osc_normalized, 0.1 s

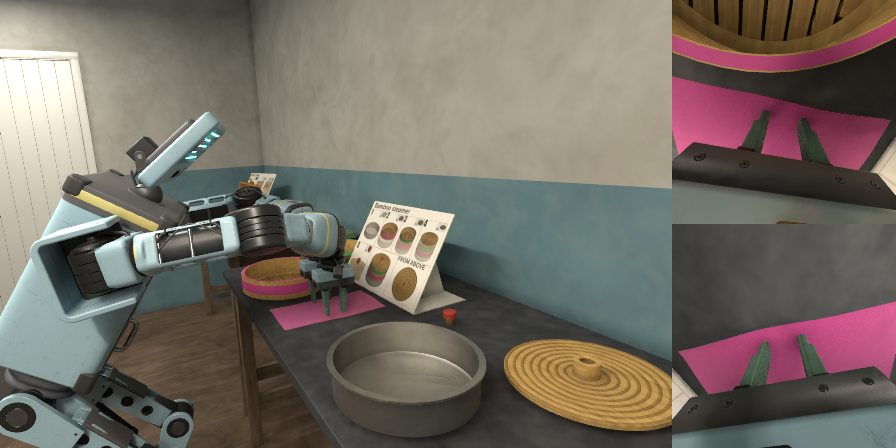R 601 -103 819, 0 0 -100, -99 -14 0, 38. L 586 7 820, 0 0 -100, 99 13 0, 39. Base. Camera 344 -1155 1267, 25 95 -18, 96 -26 -6

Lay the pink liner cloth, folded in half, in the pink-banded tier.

[0.001, -0.001, -0.015, 0.000, 0.000, 0.000, 0.31, -0.001, -0.001, -0.016, 0.000, 0.000, 0.000, 0.29, 0.000, 0.000, 0.000]
